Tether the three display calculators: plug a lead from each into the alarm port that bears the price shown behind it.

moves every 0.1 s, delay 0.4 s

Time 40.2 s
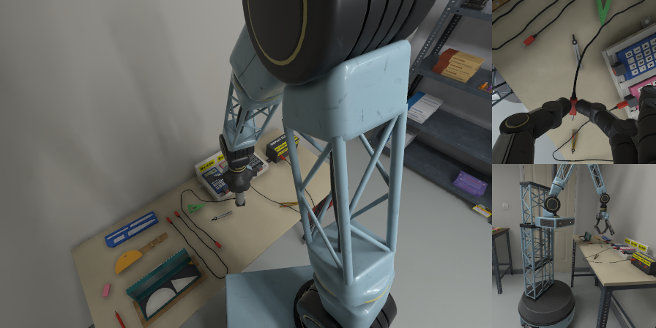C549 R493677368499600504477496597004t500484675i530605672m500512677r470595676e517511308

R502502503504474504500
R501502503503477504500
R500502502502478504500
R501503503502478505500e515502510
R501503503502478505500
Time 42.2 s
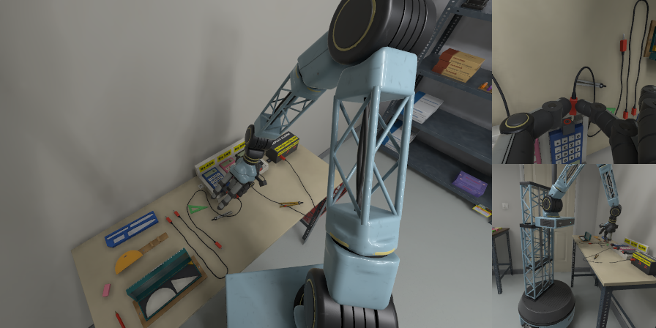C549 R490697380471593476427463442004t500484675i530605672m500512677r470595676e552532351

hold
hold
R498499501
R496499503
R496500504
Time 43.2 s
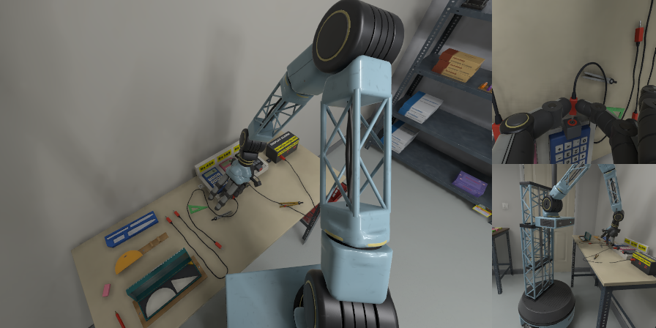C549 R486704384471593476429463441004t500484675i530605672m500512677r470595676e549540360

R494500507
R494500507
R494499508
R495500507
hold
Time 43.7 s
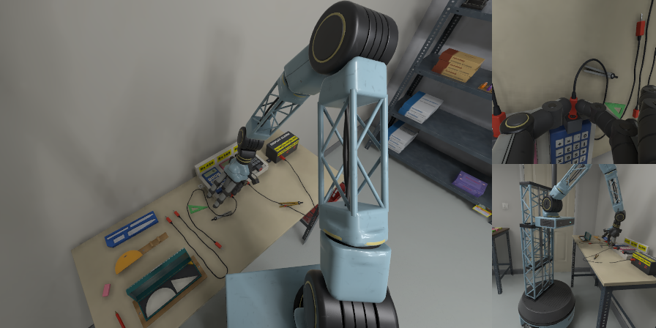C549 R484704387471593476429462441004t500484675i530605672m500512677r470595676e548542361

hold
R498500503
R499500501
R500500501
hold
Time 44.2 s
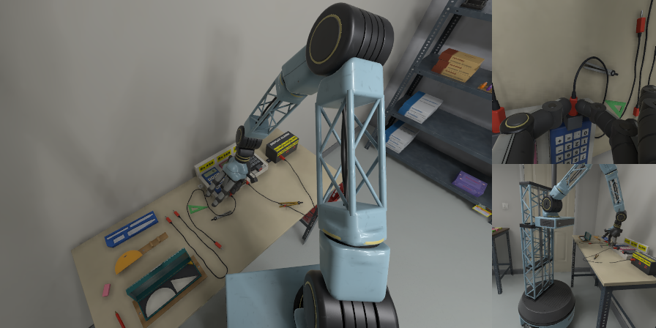C549 R483704388472593475429462441004t500484675i530605672m500512677r470595676e546543362

hold
Rt500520491i500502499m500470484
Rt500507498i500501500m500489496
Rt500499500m500500501
Rm500501500
R499500501t500500499
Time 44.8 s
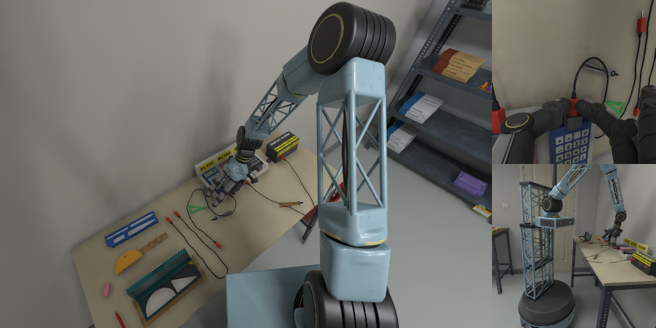C549 R483704388471593476429463441004t500484675i530605672m500512677r470595676e547542361

Rt500499499m500500499
Rt500497500m500502499
Rt500497500
hold
Ri500508494m500503500r500512494
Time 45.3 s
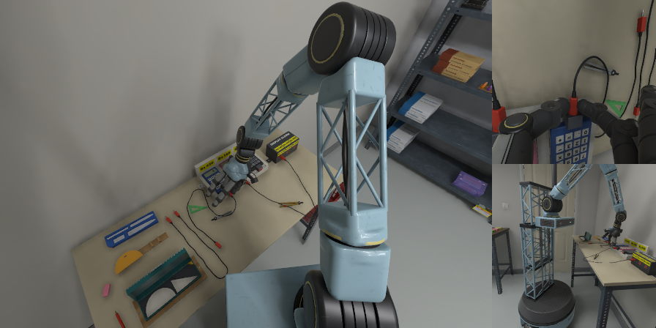C549 R483704388471593476429463441009t500482675i530605672m500514678r470595676e547542361

Rt500499501i500507495m500504501r500517491
Rt500499501i500513491r500516490
Rt500499501r500513491
Ri500509494r500512491
Ri500511491r500510492
R501498500r500506494
R507489498r500503497
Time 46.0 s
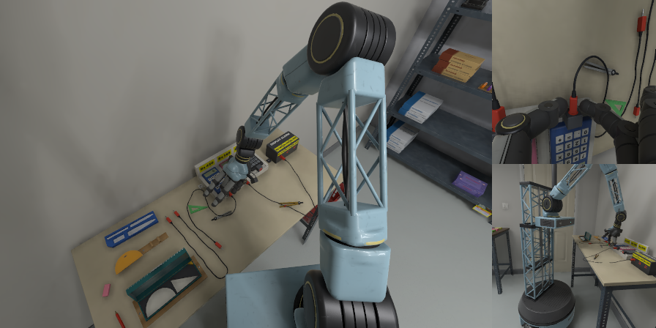C549 R483704388471593476429463441018t500478675i530609669m500519677r470610668e547542361

R513480494r500505496e506482483
R517474481500505500500r500503497
R517475470500511499500r500503497
R512483466501522497500
R505493469502533495500
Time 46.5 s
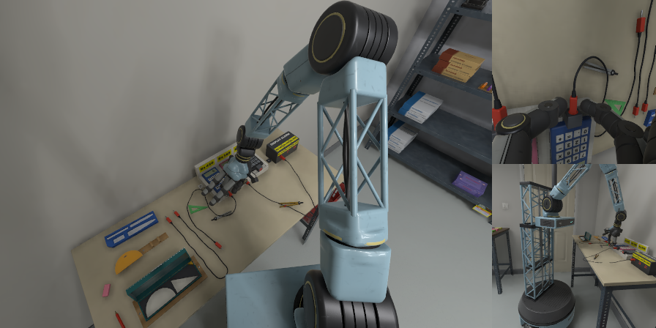C549 R484702388471593476429463441019t500478676i530623658m500520678r470620661e548541360

R498498473501538495500
R497499477501539495500
R496499480500535495500
R495499483500531495500
R494499487499528496500
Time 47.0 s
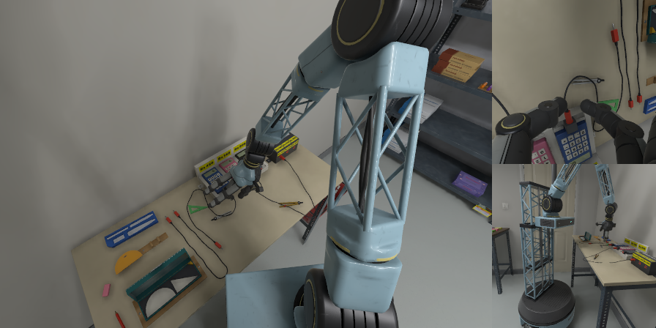C549 R490692375469594488412467465019t500478676i530624658m500520678r470624657e550526343

R495499490499523497500
R496500492499519497500
R496500493499518497500e475496484
R495500492499518497500e475497484
R496500493499517497500e474497484
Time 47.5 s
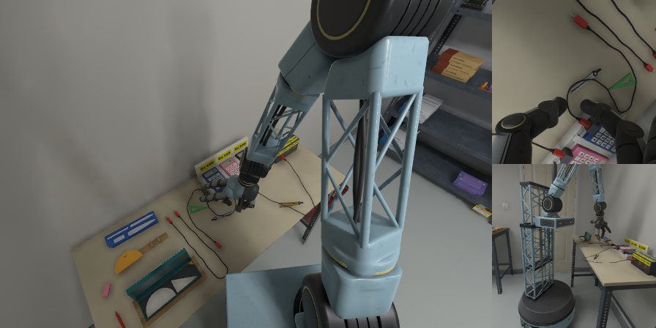C549 R488692365475597506407474525019t500478676i530624658m500520678r470624657e537518331

R495499494499517498500
R495500494499517498500
R496500494499516498500
R496500493499517498500e474500482
R496500493498518498500e475500482
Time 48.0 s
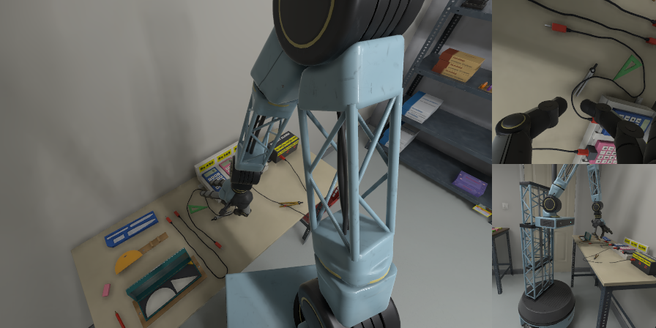C549 R486692361482598512420479556019t500478676i530624658m500520678r470624657e524516323

R496500492498518498500e475501482
R495500492498519498500e476501482
R495501491498521498500e477502482
R494501490497525498500e477503483
R493501489497528498500e478503483
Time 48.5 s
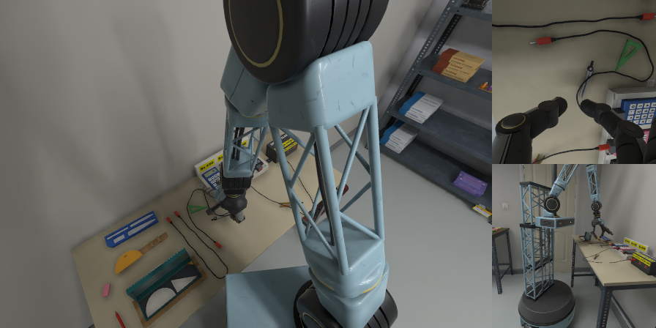C549 R484692358489598514441482579019t500478676i530624658m500520678r470624657e511515314

R492501488496531498500e476504481
R491502486496535499500e474506480
R490503484496537500500e475507482
R490505482495538501500e478507485
R490507480495538501500e482507489
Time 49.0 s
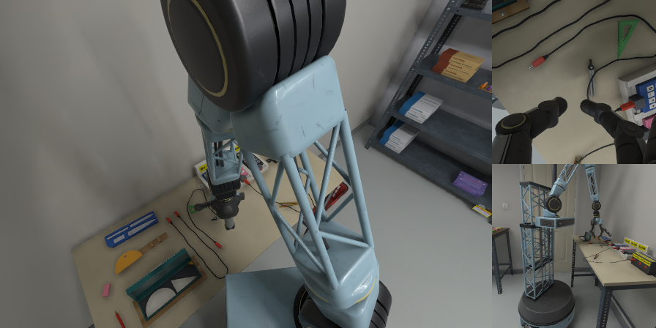C549 R481692353497599512479488597019t500478676i530624658m500520678r470624657e500516305

R489509478496537502500e485507493
R489511477497527502500
R491513477499512501500
R495511482
R498505491500500500500
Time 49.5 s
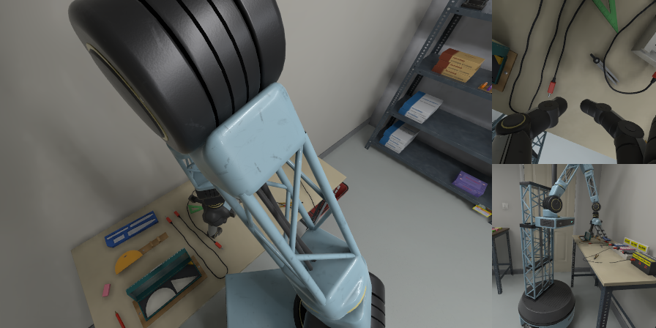C549 R476694344501600503545497589019t500478676i530624658m500520678r470624657e488520296

hold
hold
R500501500
R500506500
R500513501499499501500
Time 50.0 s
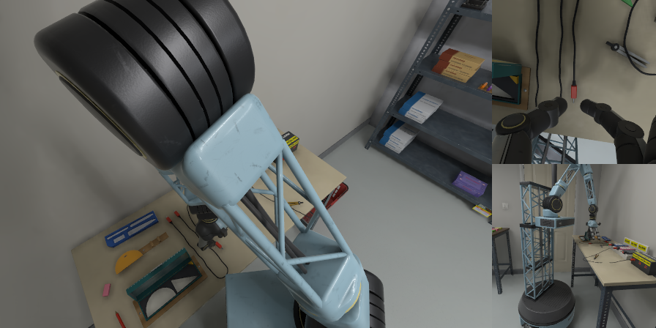C549 R472699334500600500565499576019t500478676i530624658m500520678r470624657e483522295

R499519502499498501500
R500521502499498501500
R500520500
R500517500500499500500
R500513500
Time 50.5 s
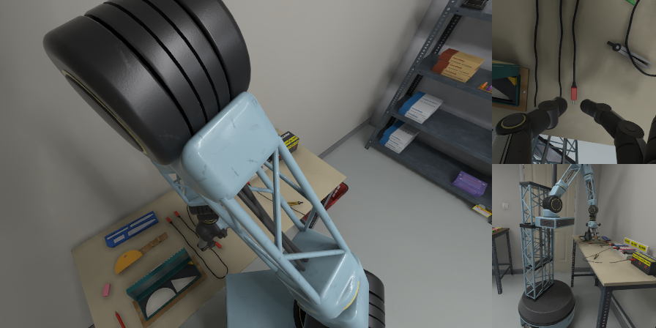C549 R471702334500600500565500576019t500478676i530624658m500520678r470624657e482524299

R500508499
R501504500
Rt500499500
hold
Rm500501501
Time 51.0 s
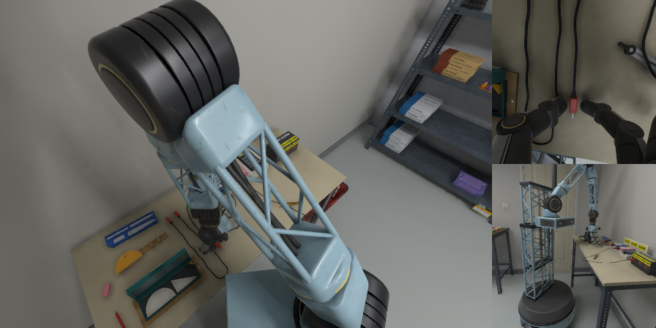C549 R471712335500600499563501578019t500478676i530624658m500520678r470624657e480530311

Rt500501501m500500501
Rt500504501m500496501
hold
Rt500505500m500495500
Rt500506500m500494500
Rt500506500m500495500
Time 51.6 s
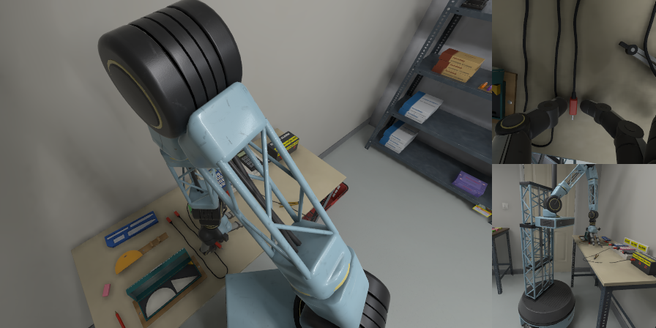C549 R471713335499600499563501578018t500478676i530624658m500519678r470624657e480530313

Rt500501500m500499500
Rt500511495i500499501m500484493r500497503
Rt500521490i500496504m500469483r500493506
Rt500529485i500492507m500459474
Ri500491507r500492506
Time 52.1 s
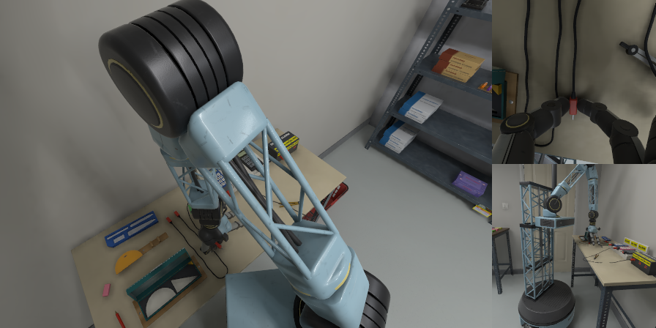C549 R471712335499600499563501578009t500482677i530624658m500514679r470624657e480530313

Ri500492506r500492506
Ri500492506r500492506
Ri500492505r500492505
Rr500492505
R501500500r500492505
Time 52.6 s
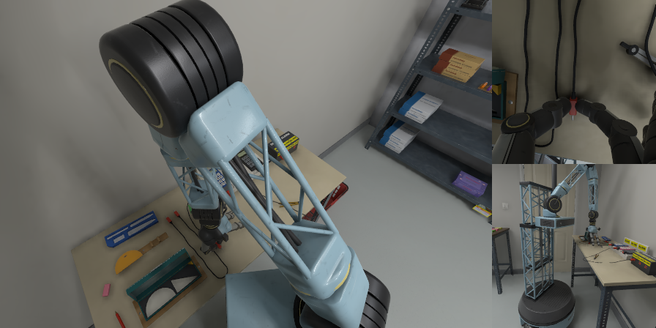C549 R471713335499600499563501578005t500484675i530617664m500512677r470617663e480530313

R501491501i500495503r500492504
R502479503501500499500i500493504
R503466510501501499500
R503460520r500495502
R503460533500501500500
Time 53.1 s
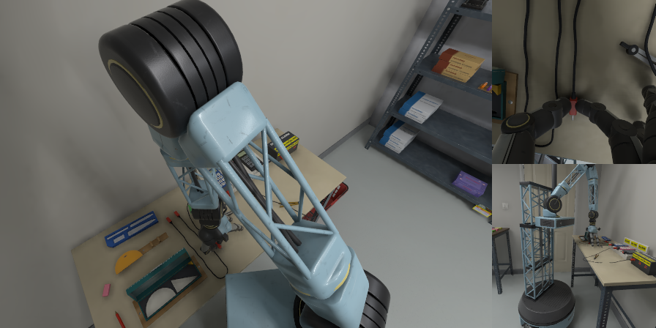C549 R471713335499600499563501578004t500484675i530606671m500512677r470605672e480530313

R504463542
R507464544500499499500
R511464543501496499500
R517464540503488498500
R524466538504479498500
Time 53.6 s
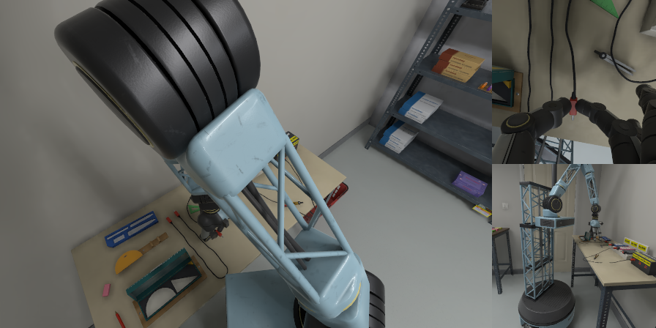C549 R472696343499600500564501577004t500484675i530599675m500512677r470596676e485521297

R530468535505471498500
R534472533506467498500
R534480529506467498500
R531488526506469498500e526493505
R528493523506472499500e523495507
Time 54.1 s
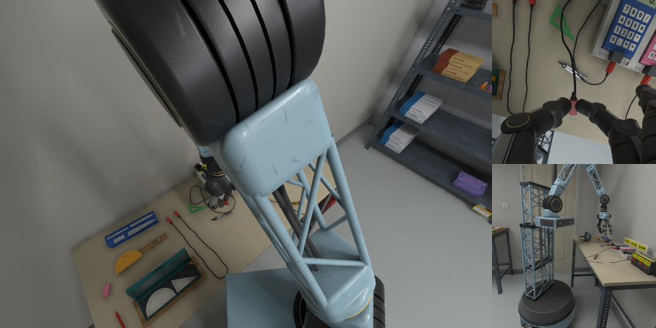C549 R480677365501600503550497587004t500484675i530599675m500512677r470595676e496515296

R525497518505476500500e522496508
R523500515505479501500e517497509
R521501514504480501500e513499508
R519501512504481501500e512499508
R519501511504482502500e513500509
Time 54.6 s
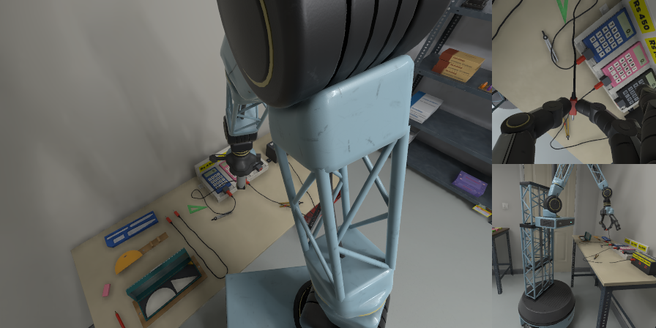C549 R497667380499599514495486599004t500484675i530599675m500512677r470595676e513509298

R519501510504483502500e513500509
R518502510503483502500e513501510
R518502510503482502500e513501511
R518502509503483502500e513502512
R517502509503484502500e514501513
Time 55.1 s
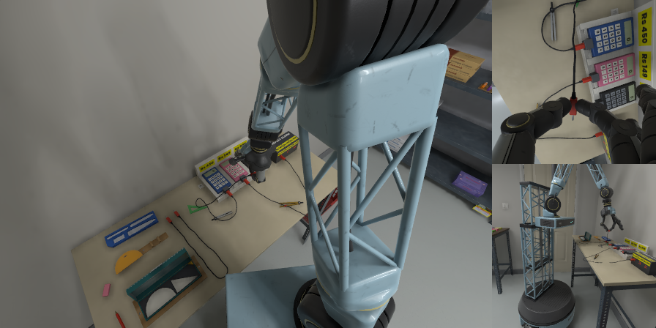C549 R508667387491598519460479589004t500484675i530599675m500512677r470595676e521509303

R516502508502484502500e516502514
R517502509502483503500e517503515
R518502509502483503500
R520503510502481504500
R522504512502479504500
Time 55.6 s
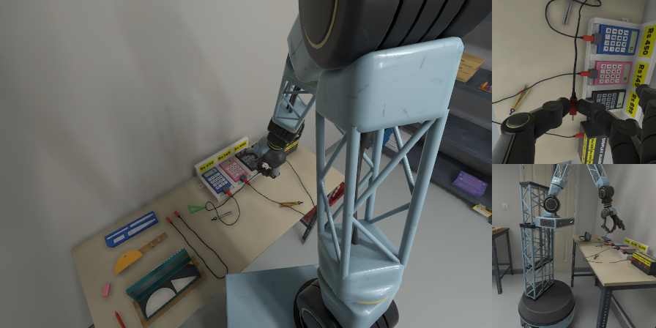C549 R517668392481596520436472571004t500484675i530599675m500512677r470595676e528509309

R524504514503478505500
R528505516502474506500
R532506519502470506500
R536509525501468507500
R538511530500468508500e524533552
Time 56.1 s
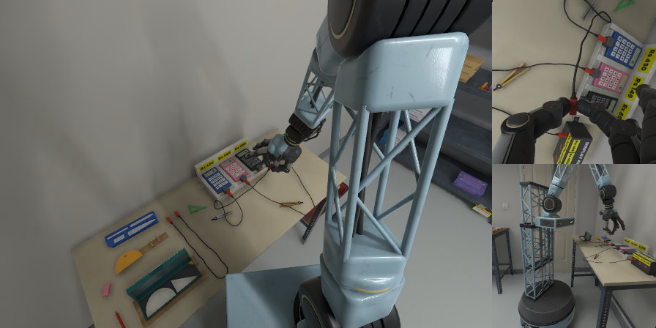C549 R527670398470594516417466545004t500484675i530599675m500512677r470595676e537512319

R538512534500469508500e524539554
R536515536499473507500
R533517537499476506500
R530520538499479505500e534547542
R527523539498481505500e544550537
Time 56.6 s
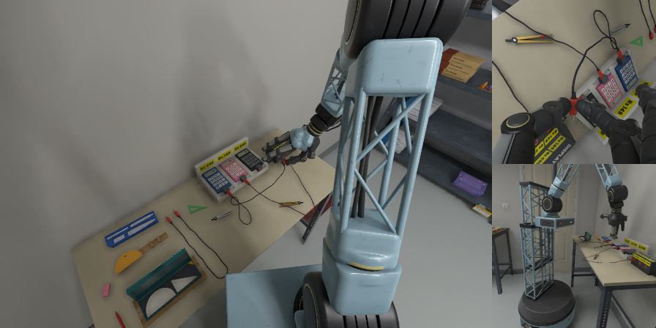C549 R544673409455589497411455496004t500484675i530599675m500512677r470595676e550523340

R525526538498484504500e546552532
R520528537499487503500e535553530
R511532535500489502500
R500537530500492501500
R492536523500496500500
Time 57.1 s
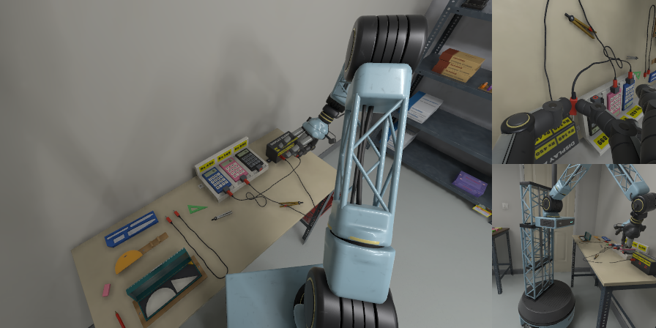C549 R561683428452584473426445460004t500484675i530599675m500512677r470595676e567548364

R489529515501498500500
R491518507
R495508502
hold
hold
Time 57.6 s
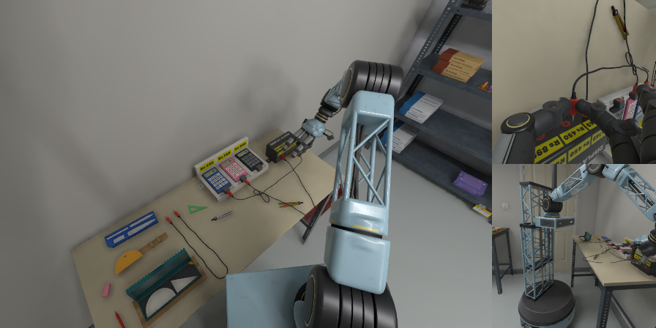C549 R566700444455581462437442449004t500484675i530599675m500512677r470595676e576576379

hold
R498499502
R497498503500500499500
R496498504
R496499504
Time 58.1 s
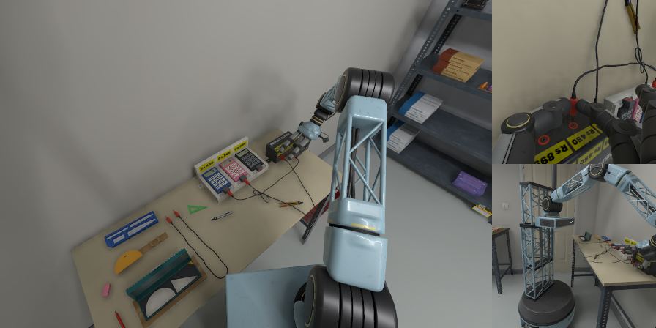C549 R563705446455582463437442448004t500484675i530599675m500512677r470595676e575579381

R497500504
R496500504
R495500505
R495500507
R494500507
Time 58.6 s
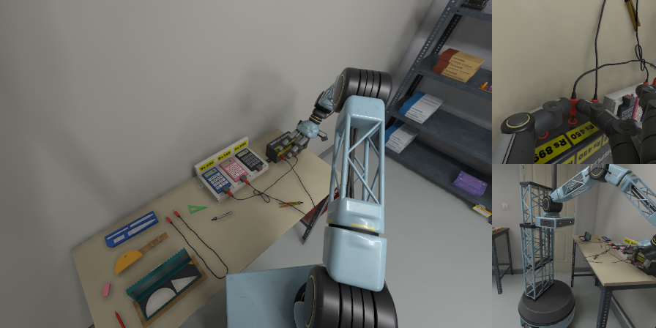C549 R562704448456582463437443448004t500484675i530599675m500512677r470595676e574580382

R494500507
R494500507
R494500507
hold
hold
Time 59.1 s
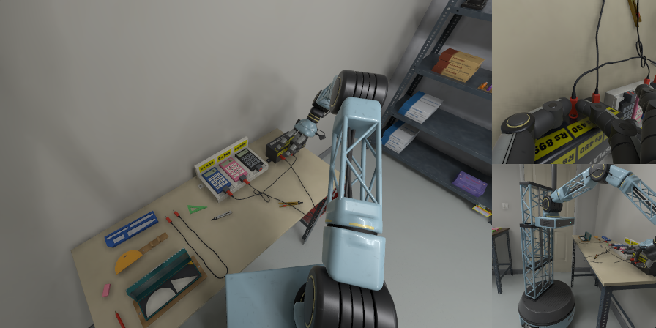C549 R560704450456582463437443448004t500484675i530599675m500512677r470595676e573582383

R498500503
R499500501
R499500500
hold
hold
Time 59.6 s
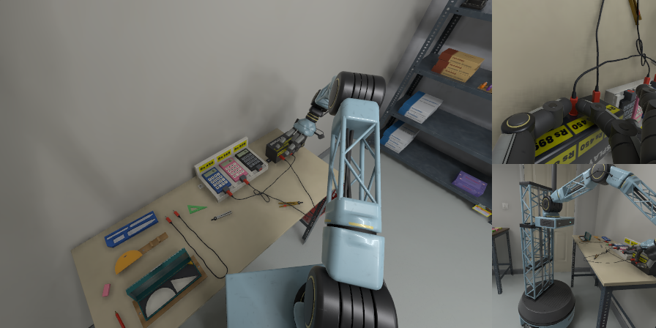C549 R559704451457582462437442448004t500485675i530599675m500512677r470595676e572583384

Rt500521490i500499500m500469483
R499500501t500507497m500488495
Rt500499500i500501500m500499500
Ri500501500m500500499
Rt500499500m500500499
R499500501
Rt500497500m500502500
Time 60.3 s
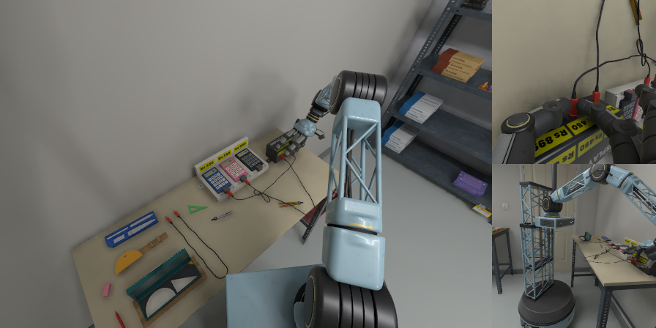C549 R559704451456582463437443448006t500484675i530598675m500513678r470595676e573582383

Rt500494500i500508495m500506500r500510495
Rt500494500i500514491m500507501r500519489
Rt500497500i500519487m500504500r500520488
Ri500515489m500501500r500518488
Rt500501500i500511491r500511492
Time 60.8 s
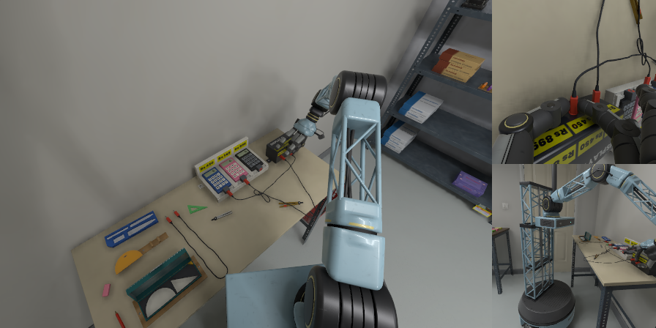C549 R559704451456582463437443448012t500481676i530600675m500516677r470595676e573582383

Ri500507495r500508494
hold
Ri500502498
R501498500i500501499r500501499
R508490499
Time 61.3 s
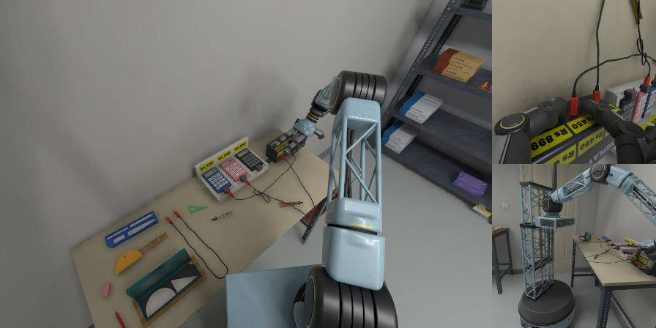C549 R559705451456582463437443448020t500477676i530621660m500521678r470621660e573582383

R515481496
R513474482501500500500e502469486
R502473467501500499500
R479479459502500498500
R459488459502499496500
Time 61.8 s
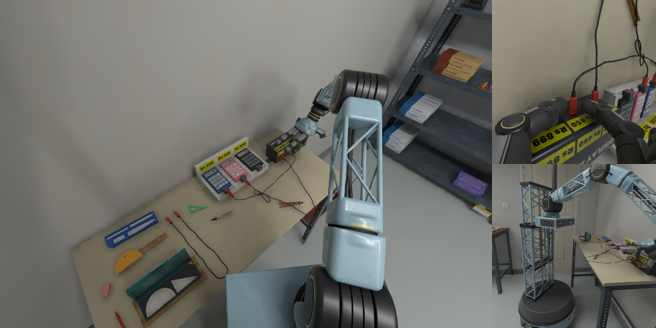C549 R561702451456582463437443448020t500478676i530624657m500521678r470624657e573581382

R447496462502499495500
R442498465503499495500e463464481
R442498467504499495500
R442498469505498494500
R442499469505498493500
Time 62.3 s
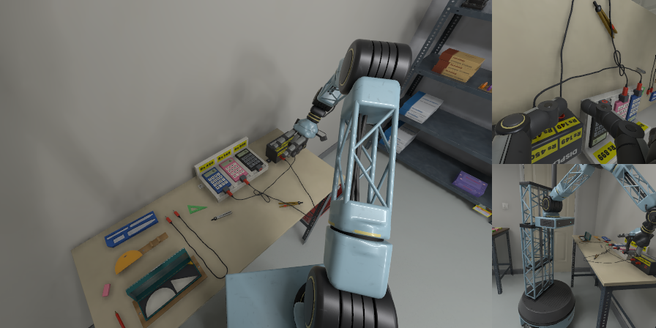C549 R552692433459585466435447445020t500478676i530624657m500521678r470625657e569559372

R442499469505499493500e459476479
R441499469505499494500e458478478
R442499469506499494500
R443500469506499493500
R444499470506499493500
